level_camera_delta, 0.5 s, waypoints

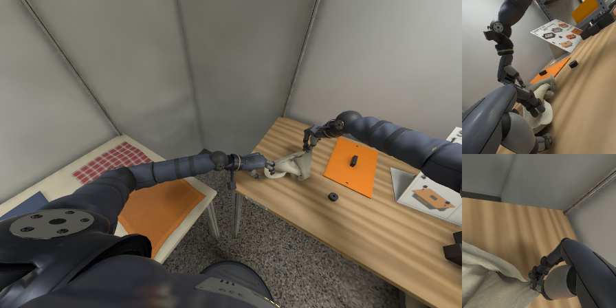R 343 506 481, 2 100 -10, -20 10 97, 0, tips 13 37 125, 23 47 125, 7 50 126, -10 43 56, -22 42 51. L 144 545 367, 51 86 9, -84 52 -16, 36, tips 15 -21 124, 24 -72 125, 6 -72 125, -10 -40 66, -21 -39 59. Base. Head 20 49. Camera 573, 0 75 66, 100 0 0

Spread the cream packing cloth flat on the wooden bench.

R500500500500500500500t503517494i498495498m499493496r500500500l501499501 L501501502500498503501t500500500i500500500m500500500r500500499l500500500 B500500500
